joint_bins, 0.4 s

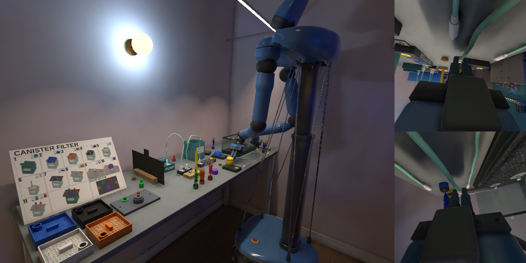R joints -14 -20 94 -45 -83 -71, 308 -317 860, 11 -69 -72, 99 10 6, 10. L joints -44 2 72 -29 -105 -44, 320 128 842, -3 67 -74, -100 -3 1, 10. Torso joints 830. Base. Camera -373 1388 1294, 63 -76 -17, -76 -64 3

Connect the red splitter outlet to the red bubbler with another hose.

94 107 198 171 111 117 0 177 108 186 151 139 90 0 128 128 128 128
